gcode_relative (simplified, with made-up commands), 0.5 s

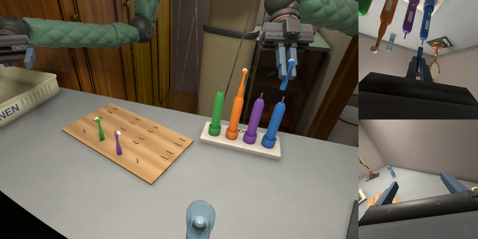R 837 -160 217, 55 83 -14, 83 -55 0, 110. L 466 396 224, 66 40 -63, -51 86 0, 10. Camera 1000 456 419, -68 -45 -58, -57 82 3

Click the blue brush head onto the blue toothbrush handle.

T1 G91 G1 X0.0 Y-0.2 Z0.0
T2 G91 G1 X7.4 Y8.8 Z-2.8 A0.0 B0.1 C-0.3 S0.0
